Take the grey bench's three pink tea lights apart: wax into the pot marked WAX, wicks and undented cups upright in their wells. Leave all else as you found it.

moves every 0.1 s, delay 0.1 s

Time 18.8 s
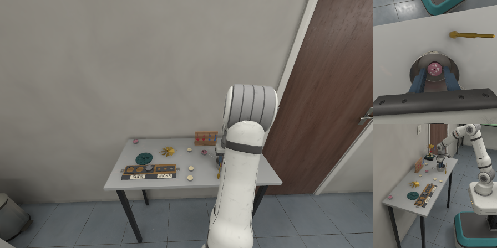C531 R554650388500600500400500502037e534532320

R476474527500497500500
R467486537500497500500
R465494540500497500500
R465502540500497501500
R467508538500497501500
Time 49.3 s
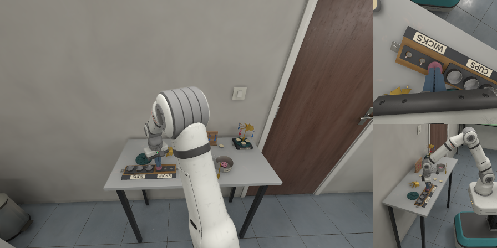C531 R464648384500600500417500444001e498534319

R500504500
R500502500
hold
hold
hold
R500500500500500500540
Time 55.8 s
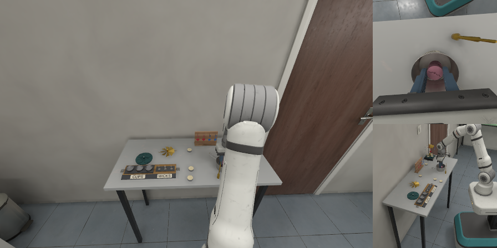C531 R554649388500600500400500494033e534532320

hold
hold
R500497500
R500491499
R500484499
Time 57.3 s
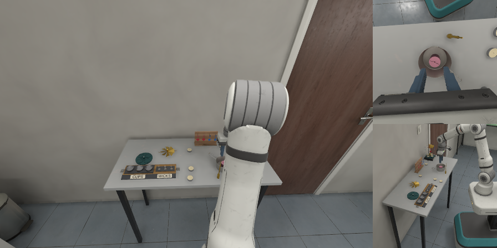C531 R554633388500600500400500494037e532528311

hold
hold
hold
hold
hold
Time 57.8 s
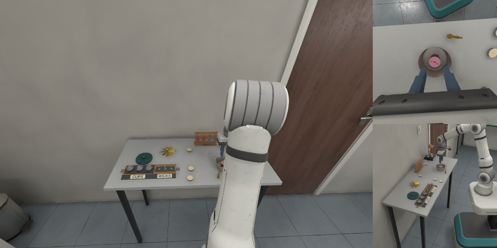C531 R554633388500600500400500494037e532528312

done
